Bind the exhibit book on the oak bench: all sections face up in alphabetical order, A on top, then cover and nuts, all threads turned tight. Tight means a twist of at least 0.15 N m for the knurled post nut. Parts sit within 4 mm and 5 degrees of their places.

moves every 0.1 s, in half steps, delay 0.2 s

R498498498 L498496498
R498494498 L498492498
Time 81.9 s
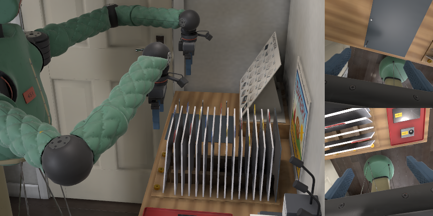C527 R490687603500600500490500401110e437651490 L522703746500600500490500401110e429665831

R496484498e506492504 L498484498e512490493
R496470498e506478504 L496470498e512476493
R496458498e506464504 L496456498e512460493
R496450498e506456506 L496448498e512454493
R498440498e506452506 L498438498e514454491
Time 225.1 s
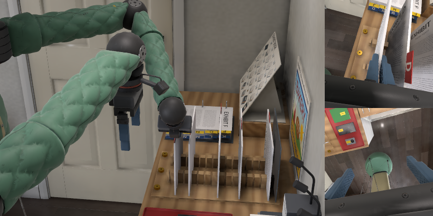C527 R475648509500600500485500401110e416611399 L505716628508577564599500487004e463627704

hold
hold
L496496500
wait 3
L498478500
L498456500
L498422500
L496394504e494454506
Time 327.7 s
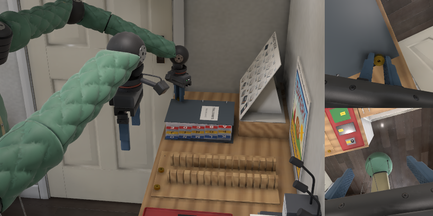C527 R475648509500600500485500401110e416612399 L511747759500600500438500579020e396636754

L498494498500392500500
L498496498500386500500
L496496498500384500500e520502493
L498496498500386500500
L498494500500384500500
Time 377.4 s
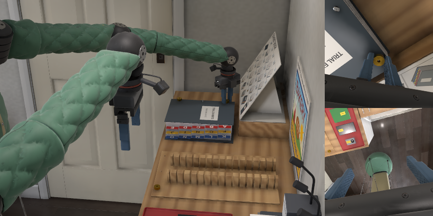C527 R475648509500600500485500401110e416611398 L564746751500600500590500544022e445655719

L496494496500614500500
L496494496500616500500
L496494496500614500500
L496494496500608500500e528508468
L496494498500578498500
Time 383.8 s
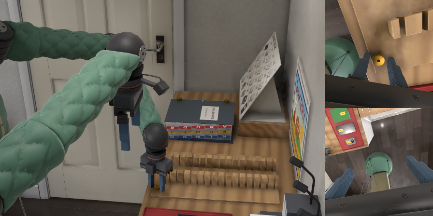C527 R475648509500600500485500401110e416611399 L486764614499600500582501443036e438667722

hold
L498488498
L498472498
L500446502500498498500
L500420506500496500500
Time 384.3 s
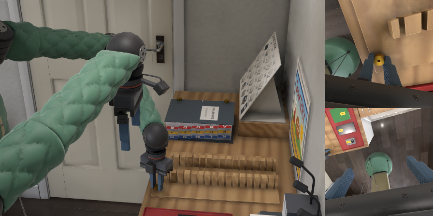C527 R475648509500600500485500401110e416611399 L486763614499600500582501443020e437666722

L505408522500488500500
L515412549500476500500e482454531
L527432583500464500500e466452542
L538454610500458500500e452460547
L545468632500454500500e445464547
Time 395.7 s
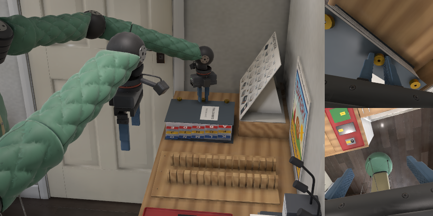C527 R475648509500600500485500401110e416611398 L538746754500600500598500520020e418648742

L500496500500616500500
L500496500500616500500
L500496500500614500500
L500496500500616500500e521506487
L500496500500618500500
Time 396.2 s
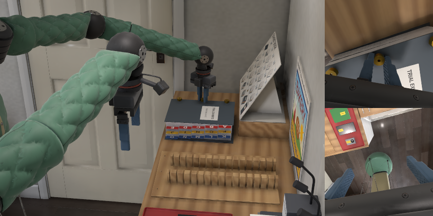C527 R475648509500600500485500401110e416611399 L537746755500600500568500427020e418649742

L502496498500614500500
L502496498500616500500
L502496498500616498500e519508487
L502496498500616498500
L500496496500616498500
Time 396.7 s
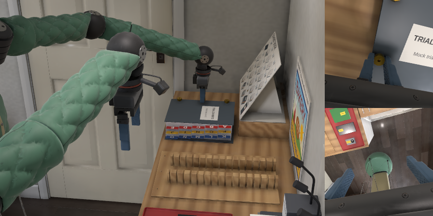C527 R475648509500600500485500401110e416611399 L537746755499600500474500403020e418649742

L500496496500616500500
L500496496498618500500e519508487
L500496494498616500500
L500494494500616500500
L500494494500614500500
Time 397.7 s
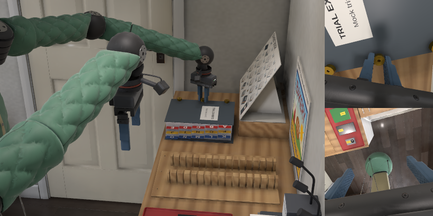C527 R475648509500600500485500401110e416611398 L538746755500600500424500565020e418649742

L496496498500410500500
L496498500500394500500e521510487
L498498500500386500500
L500494500500382498500
L498494498500384498500
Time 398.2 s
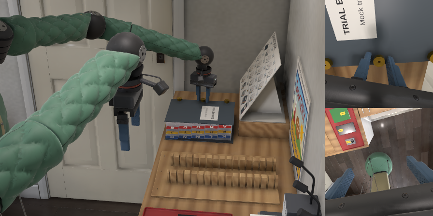C527 R475648509500600500485500401110e416611398 L538746754500600500406500535032e418649742

L496494498500386500500e521506487
L496496498500388500500
L498494498500384500500
L498496498500384500500
L498494498500386500500e521510485
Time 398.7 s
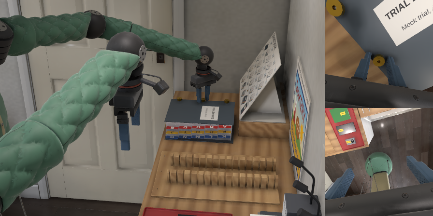C527 R475648509500600500485500401110e416611398 L538746755500600500422500438032e418648742

L498496498500386500500
L496496498500386500500
L496498498500386500500
L498494498500386500500e519506487
L498494498500384500500
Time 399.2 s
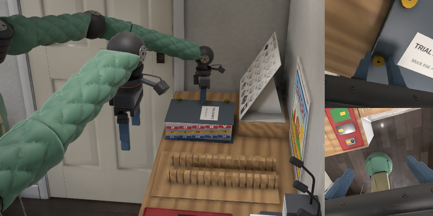C527 R475648509500600500485500401110e416611398 L538746755500600500513500401032e418648742

L500492498500386500500
L498496498500386500500
L496496498500386500500e519510487
L496496498502386500500
L498494498502384500500
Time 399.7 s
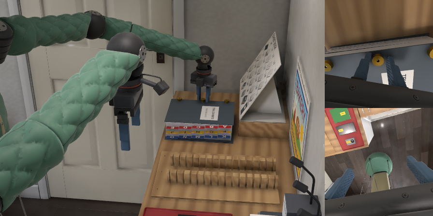C527 R475648509500600500485500401110e416611398 L538746755500600500591500459032e418649742

L498496496500382500500e519510487
L498496498500384498500
L498494498500398498500
L496494498500412500500
L496494498500446500500
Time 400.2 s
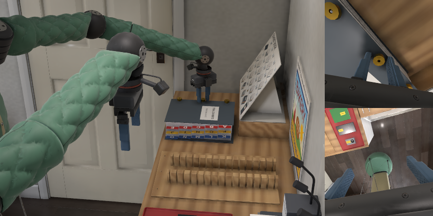C527 R475648509500600500485500401110e416611398 L538746755500600500583500555032e418648742

L498496498
hold
hold
L498496498500534500468
L498496498500570500500e521506485
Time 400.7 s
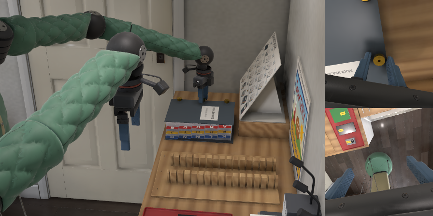C527 R475648509500600500485500401110e416611398 L538746755500600500554500584032e418649742

L498496498500596500500
L498494498500608500500
L498494500500614500500
L498494500500616500500e519508487
L498494500500614500500
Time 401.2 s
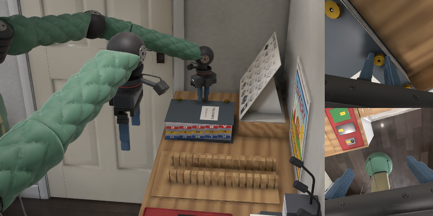C527 R475648509500600500485500401110e416611398 L538746755500600500592500539020e418648742

L498494500500618500500
L500494500500616500500
L500494500500616500500e521508485
L500494500500614498500
L500494500500616498500
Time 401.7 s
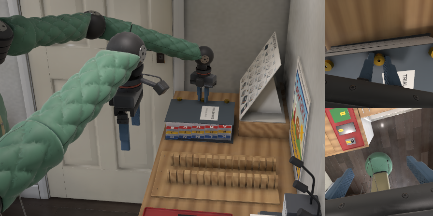C527 R475648509500600500485500401110e416611399 L538746755499600500581500442020e418649742

L500494498500616500500
L500494498500616500500e521508487
L502494498500616498500
L500494498500614498500
L500494498500614498500
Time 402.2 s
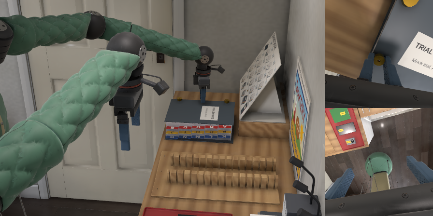C527 R475648509500600500485500401110e416611399 L537746755499600500493500400020e418648742

L500494496500614500500e521508487
L500494496498616500500
L500494496498618500500
L500494496498616500500
L500494496500616500500e521508485
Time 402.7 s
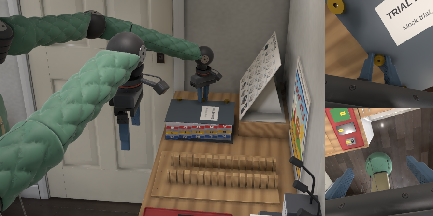C527 R475648509500600500485500401110e416611398 L538746755500600500412500453020e418648742

L498494496500616500500
L498494494500614500500
L498494496498602500500
L498494496498580500512
L498494496500520500500
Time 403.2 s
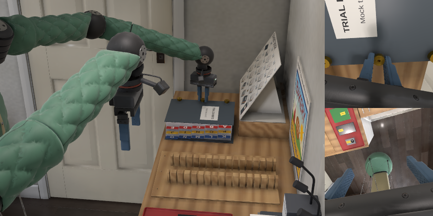C527 R475648509500600500485500401110e416611398 L538746755500600500414500551020e418648742

L498494496500456500500e521506487
L498494496500410500500
L498494498500392500500
L498496498500386500500
L496498500500384500500e519508487
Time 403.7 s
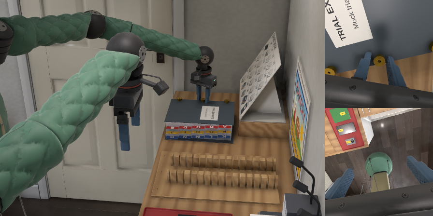C527 R475648509500600500485500401110e416611398 L538746755500600500415500552032e418648742

L496498498500386500500
L498494498500386500500
L498494498500386500500
L498494498502384500500e519508485
L496496498502384500500
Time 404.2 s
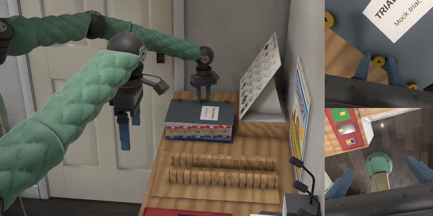C527 R475648509500600500485500401110e416611398 L538746755500600500411500455032e418648742

L498496498500386500500
L496496498500384500500
L498494498500386500500e519508487
L498494498500386500500
L498494498500384500500
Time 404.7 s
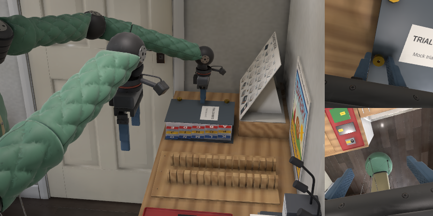C527 R475648509500600500485500401110e416611398 L538746755500600500492500400032e418649742

L496496498500384500500
L496496498500386500500e519510487
L498494498502384500500
L500494498502384500500
L498496498500384500500e519508487
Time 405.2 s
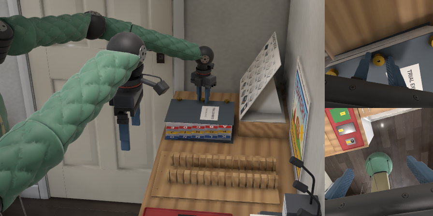C527 R475648509500600500485500401110e416611398 L538746755499600500581500441032e418649742

L498496498500386498500
L498494500500384498500
L496496498500388500500
L496494498500398500500e521508487
L498496498500414500500
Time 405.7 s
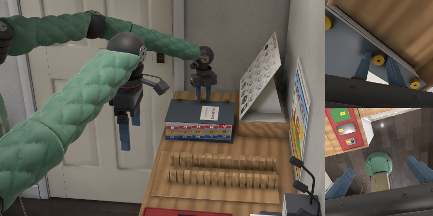C527 R475648509500600500485500401110e416611398 L538746755500600500592500538032e418648742

L498494498500448500500
hold
hold
L498496498502500500500
hold
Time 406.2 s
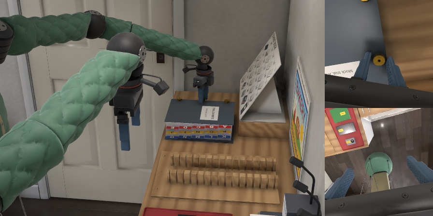C527 R475648509500600500485500401110e416611398 L538746755500600499554501584032e418648742

hold
L496494500500534500468
L496494500500570500500
L498496498500596500500
L498496498500608500500e519508487
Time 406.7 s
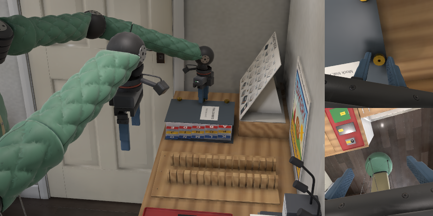C527 R475648509500600500485500401110e416611398 L538746755500600500560500580032e418648742

L498496498500614500500
L498496498500614500500
L498496498500616500500
L498496498500614500500e521508487
L498496498498616500500
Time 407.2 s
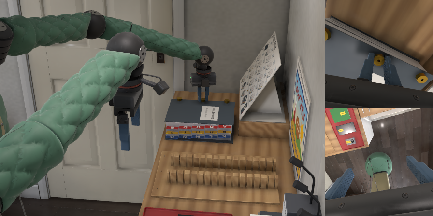C527 R475648509500600500485500401110e416611399 L538746755500600500600500499020e418648742

L498496498500616500500
L498496498500616500500
L498496498500614500500e521506487
L498496498500616500500
L500496498500616500500
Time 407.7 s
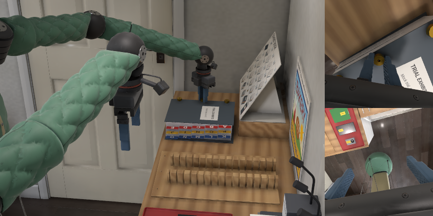C527 R475648509500600500485500401110e416611399 L538746755500600500552500415020e418649742

L500496498500616500500
L498496498500614500500
L498496498500614500500e519508487
L498496498500616500500
L498496498500616500500
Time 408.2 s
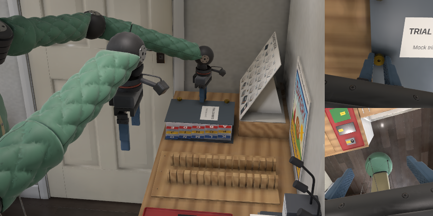C527 R475648509500600500485500401110e416611399 L538746755500600500455500411020e418649742

L498496496500614500500
L498496496500614500500e521508487
L498496496500614500500
L498496496500616500500
L498496496498614500500
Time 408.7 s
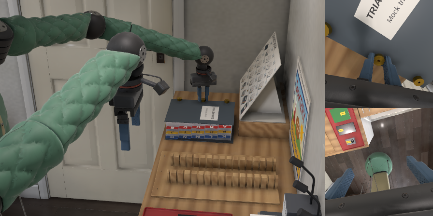C527 R475648509500600500485500401110e416611399 L538746755500600500400500492020e418648742

L498496496498604500500
L498496498500584500512e521508487
L498496498500518500500
L498496498500454500500
L498496498500410500500
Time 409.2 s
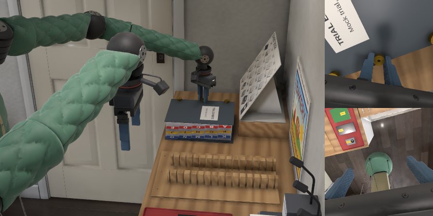C527 R475648509500600500485500401110e416611398 L538746755500600500433500575020e418648742

L498496498500392500500
L496496498500384500500e519508487
L496496498500384500500
L498494498500384500500
L498494498500384500500
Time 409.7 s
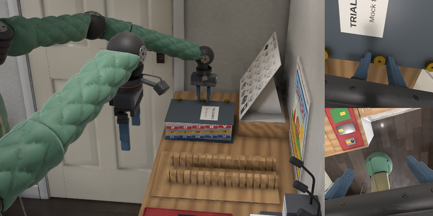C527 R475648509500600500485500401110e416611399 L538746755500600500401500514032e418649742

L498496498500386500500e519508487
L496496498502386500500
L498494498500382500500
L498494498500386500500
L498496498500386500500e521508485
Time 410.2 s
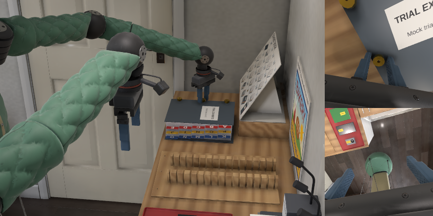C527 R475648509500600500485500401110e416611399 L538746755500600500436500423032e418648742

L496496498500386500500
L496494500500384500500
L498496498500386500500
L498496498500386500500e521508487
L498496498500386500500
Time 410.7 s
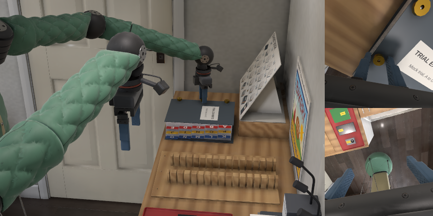C527 R475648509500600500485500401110e416611398 L538746755500600500533500405032e418648742

L498494498500384500500
L498494498500384500500
L496494498500384500500e519508487
L496496498500386500500
L498496498502386500500
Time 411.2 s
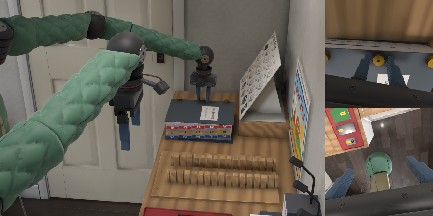C527 R475648509500600500485500401110e416611398 L538746755500600500597500478032e418649742

L498496498502386500500
L498494498500394500500e519508487
L496496498500412500500
L498494498500448500500
L498496498500478500500
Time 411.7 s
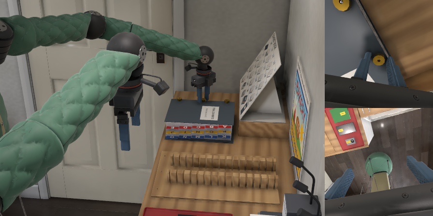C527 R475648509500600500485500401110e416611398 L538746755500600500572500569032e418648742

hold
hold
L498494498500534498468
L498494498500570498500
L496496498502596500500
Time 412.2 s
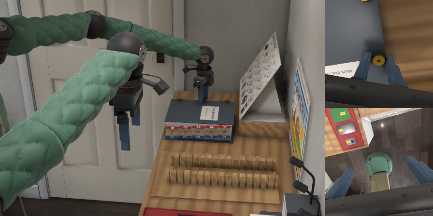C527 R475648509500600500485500401110e416611398 L538746755499600500554501584032e418648742

L496496498502608500500e521508487
L498496498500616500500
L498496498500614500500
L498496498500614500500
L498496500500614500500e519508487
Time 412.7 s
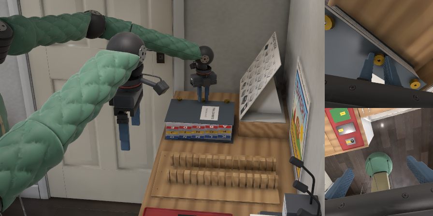C527 R475648509500600500485500401110e416611398 L538746755500600500598500519020e418648742

L498496500500614500500
L498496498500618500500
L500496498500616498500
L500496498500616500500e519508485
L500496498500612500500
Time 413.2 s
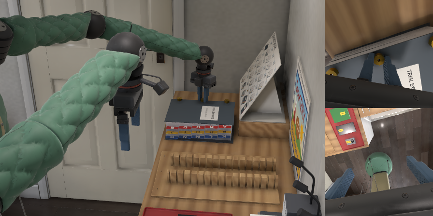C527 R475648509500600500485500401110e416611399 L538746755500600500568500427020e418648742

L500496498500614500500
L500496498500618498500
L500496498500616498500e519508489
L500496498500614500500
L500496496500614500500
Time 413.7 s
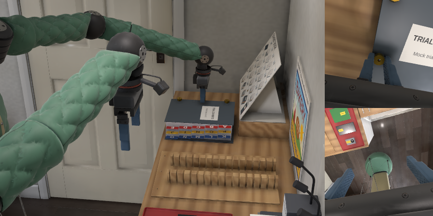C527 R475648509500600500485500401110e416611399 L538746755500600500473500404020e418649742

L500496496500616500500
L500496496500614500500e519508487
L500496496500614500500
L498496496500616500500
L498496496498616500500
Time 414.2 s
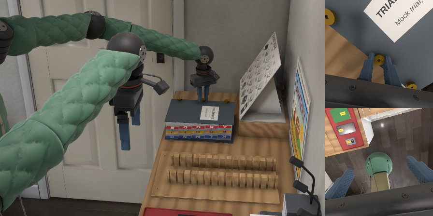C527 R475648509500600500485500401110e416611399 L538746755500600500404500472020e418648742

L498496496498612500500e521508485
L498496496500604500500
L498496496500584500512
L498496496500520500500
L498496496500454500500
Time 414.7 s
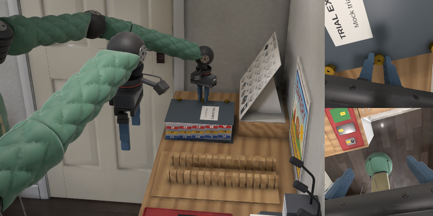C527 R475648509500600500485500401110e416611398 L538746755500600500424500565020e418648742

L498496496500410500500
L496496498500390500500e519508487
L498494498500384500500
L498494498500386500500
L496496498500386500500
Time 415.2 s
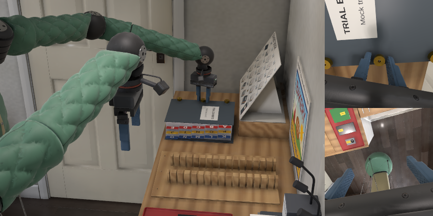C527 R475648509500600500485500401110e416611398 L538747755500600500406500534032e418649742

L496496500500384500500e519510487
L498494498500384500500
L498494498500386500500
L498496498502386500500e519508487
L498496498502384500500
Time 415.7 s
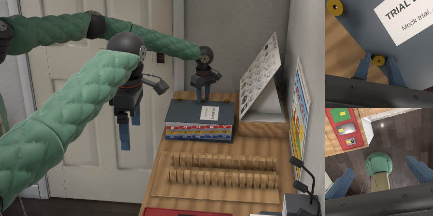C527 R475648509500600500485500401110e416611398 L538746755500600500422500437032e418648742

L498494498500384500500
L496496498500386500500
L498496498500386500500e519508487
L498496498500384500500
L498494498500382498500
